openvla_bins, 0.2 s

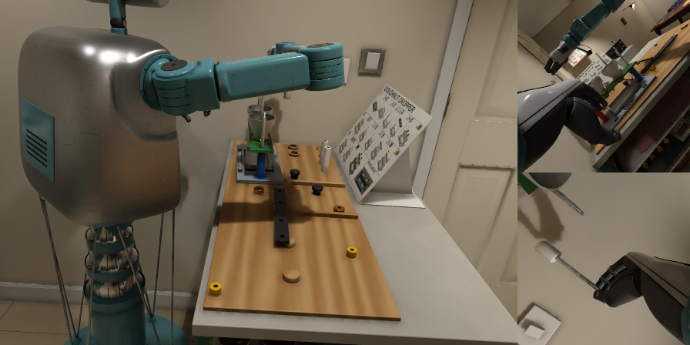R 105 -376 1330, 58 -20 79, -80 -29 52, 3, tips 15 37 124, 20 56 125, 4 55 125. L -206 -191 1354, 35 89 28, -90 24 36, 54, tips 15 -12 125, 21 -81 126, 4 -82 125. Base. Camera 532, 7 -91 -41

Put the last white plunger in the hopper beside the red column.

103 127 102 126 154 140 1 128 128 128 128 128 128 128 128 128 128 128 128 128 128 128 145 128 128 128 128 128 128 128 128 128 128 128 128
